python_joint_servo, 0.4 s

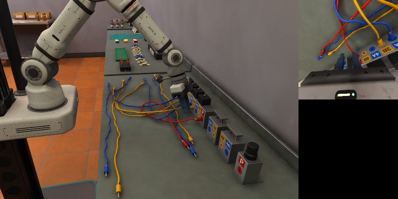R joints 14 36 102 -20 26 41, 641 -181 939, 26 -22 -94, 62 78 -1, 24. Torso joints 527. Base. Camera 303 -938 1377, 20 88 -44, 98 -22 1
arm.servo_j([0.249, 0.624, 1.785, -0.344, 0.447, 0.714])
arm.gripper.move(0.024)
torso.move(0.527)
base.move(0.000, 0.000, 0.000)

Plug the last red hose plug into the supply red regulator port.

arm.servo_j([0.315, 0.641, 1.753, -0.445, 0.526, 1.038])
